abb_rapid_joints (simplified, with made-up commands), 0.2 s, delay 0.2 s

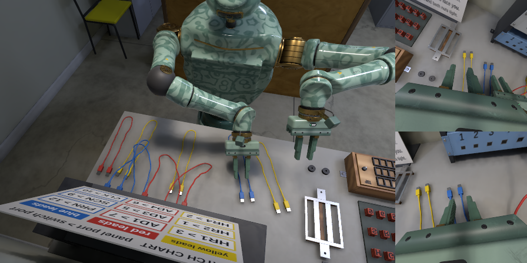R joints 117 -8 -113 96 73 -84 -47, 546 128 55, 74 17 -65, 22 -98 -1, 27. L joints 149 66 -119 133 105 -95 -72, 498 297 178, 57 12 -82, 21 -98 0, 27. Torso joints 215. Base. Camera 901 68 805, -55 -14 -82, -22 97 -2
T_ROB_R: MoveAbsJ [116.7,-8.2,-112.8,96.1,72.7,-84.4,-47.4], v10, fine, tool0;
T_ROB_R: g_MoveTo 26.8;
T_ROB_L: MoveAbsJ [148.9,65.5,-119.3,133.4,105.0,-94.6,-72.3], v10, fine, tool0;
T_ROB_L: g_MoveTo 26.8;
Set_torso [215.2];
Set_base [0.0,0.0,0.0];

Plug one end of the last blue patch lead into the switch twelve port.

T_ROB_R: MoveAbsJ [113.5,-8.9,-113.7,89.5,69.4,-79.7,-53.0], v150, fine, tool0;
